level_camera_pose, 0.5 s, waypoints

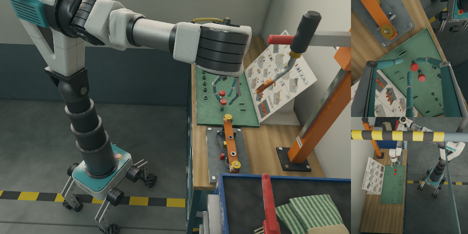R 238 683 769, 2 100 2, -43 -1 90, 45, tips 0 -29 200, 25 14 200, -25 15 199. Base. Camera 1583, 1 72 69, 100 -2 0
R560671442502600502457499590045t500500500i500500500m500500500 B500500500

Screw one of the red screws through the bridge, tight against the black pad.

R560673448502600503404501527045
